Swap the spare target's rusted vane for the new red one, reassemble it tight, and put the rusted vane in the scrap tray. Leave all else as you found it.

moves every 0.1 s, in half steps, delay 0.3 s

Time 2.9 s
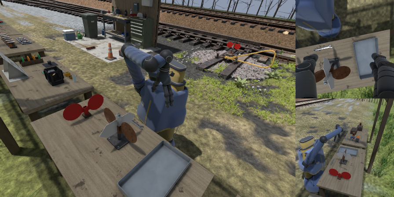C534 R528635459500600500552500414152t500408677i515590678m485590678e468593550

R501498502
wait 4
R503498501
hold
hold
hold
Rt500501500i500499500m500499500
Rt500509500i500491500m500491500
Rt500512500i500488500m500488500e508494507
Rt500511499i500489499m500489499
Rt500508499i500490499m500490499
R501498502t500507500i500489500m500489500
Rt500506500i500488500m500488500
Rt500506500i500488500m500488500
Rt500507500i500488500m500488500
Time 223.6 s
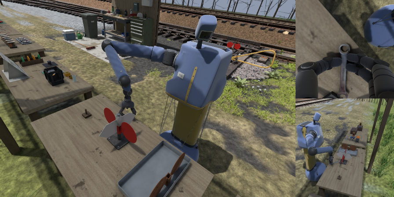C534 R468731514501600494600499504010t500481660i515514660m485513661e418601603

hold
hold
hold
Rt500508495i500495498m500493496
Rt500500499i500499500m500499500
Rt500498500i500502500m500502500
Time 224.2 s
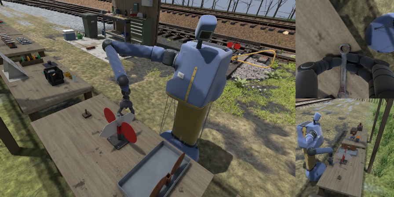C534 R465733516501600495599500512010t500481660i515514660m485514661e419602607

Rt500497500i500503500m500503500
Rt500496500i500505500m500505500
Rt500491500i500510500m500511500
Rt500493500i500509500
Rt500496499m500507499
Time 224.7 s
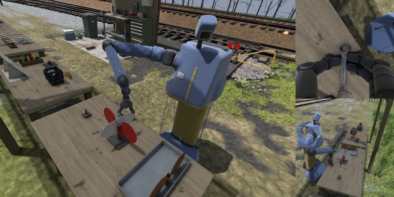C534 R465733516501600495599500511014t500479660i515515660m485515661e419602607

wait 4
Rt500501500
hold
R502496499
hold
R504488498
R504478496
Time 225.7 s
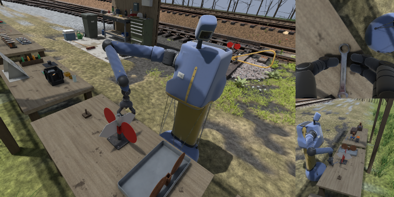C534 R465733516501600495599500511030t500473658i515525660m485525660e419602607

R505472484503500501500
R506474468505500502500
R508482458507500501500e493478432
R509486460507500501500
R506490472504500500500
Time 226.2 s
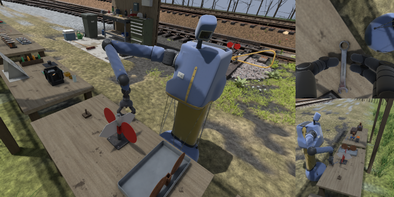C534 R466729514500600496599500512030t500473658i515525660m485525660e419600605

hold
R502496499
hold
hold
hold
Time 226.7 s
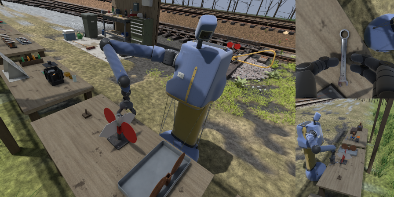C534 R467726507500600500599500511030t500473658i515525660m485525660e418596592

hold
hold
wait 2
R500514504
R497528508501498502500
R496532506
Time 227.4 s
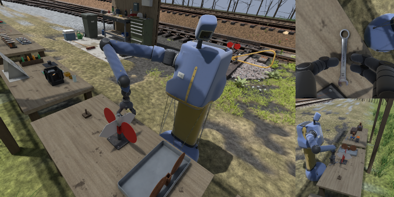C534 R467726507500600500599500511030t500473658i515525660m485525660e418596592

R499526503
R503514501
hold
hold
hold
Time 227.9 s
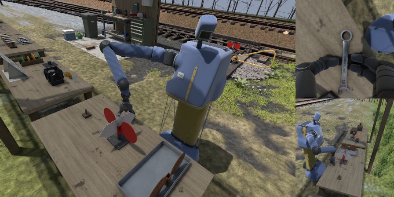C534 R466733508500600500599500512030t500473658i515525660m485525660e417600591

hold
R502500499
R502502499
R502502499
R503502501
R503502501
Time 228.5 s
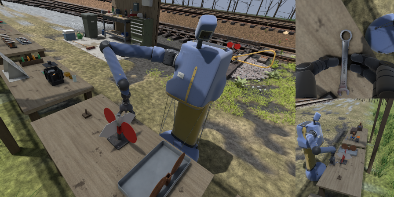C534 R466734508500600500599500512030t500473658i515525660m485525660e417600591

R502504499i500501500
R502496499
hold
hold
R503498501
hold
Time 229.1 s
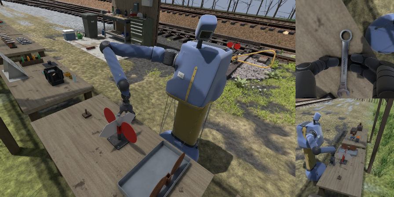C534 R466734508500600500599500512029t500473658i515525660m485525660e417601591

hold
R502494499
R504492498499500498500t500504500i500496500m500496500
Rt500505500
R503496501500500500500i500495500m500495500
Rt500503500i500495500m500495500
Rt500502500i500495500m500496500
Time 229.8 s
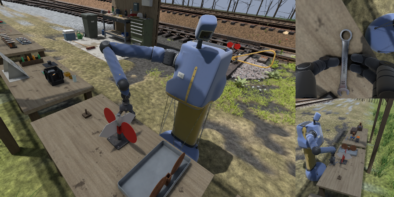C534 R466734507501600500599499512026t500475658i515524660m485524660e417601591

Rt500503500i500495500m500495500
Rt500503500i500495500m500495500
Rt500504500i500495500
Rt500504500i500495500m500495500
Rt500499500i500501500m500500501
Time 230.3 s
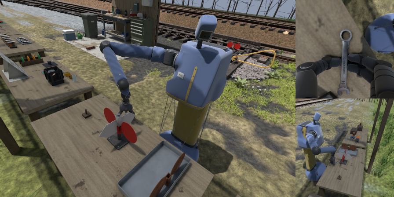C534 R466734508501600500599500512015t500480659i515517660m485517660e417601591

Rt500502498i500498499m500498499
Rm500498498
Rt500504498i500497499m500497498
hold
Rt500505498i500496499m500496499
Rm500496498
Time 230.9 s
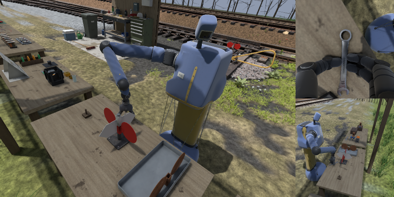C534 R466734508501600500599500512011t500481659i515514660m485515660e417601591

Rt500506497i500495498m500495498
hold
hold
Rt500507496i500494497m500494497
hold
hold
Rt500509496i500493497m500493497
hold
Rt500510495m500492496
hold
Rt500510494i500491496m500491495
hold
Rt500511494m500490495
hold
Rt500512493i500490495m500489494
hold
Rt500513492
hold
Rt500514492i500489494m500488493
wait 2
R501490502
R501480502
R502470499t500515491i500488494m500487493
R504460498500502500500
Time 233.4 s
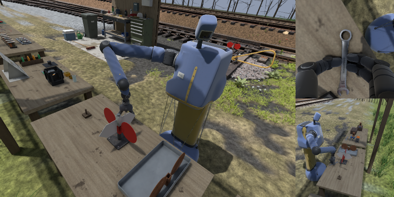C534 R466733508500600500599500512010t500482659i515514660m485515660e417601591

R501434502500512500500
R499406503500524500500e509452531
R498384505500530500500e513442536
R499372503500530500500e516440537
R500368500502520499500e517438534
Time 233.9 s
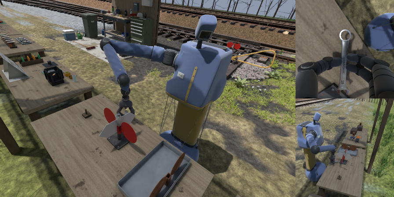C534 R465722508501600500600500507010t500481660i515514660m485514660e418596595

R503368496e517436530
R504366496e520434526
R506370495e520436522
R504390485e523426506
R500414469e528412489
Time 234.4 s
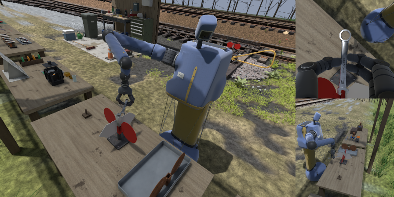C534 R465689508501600499599499489010t500481660i515514660m485514660e422579603

R494452447e523420462
R490482436e511454445
R493504441e499488449
R498508459e496504464
R500504482e496506488
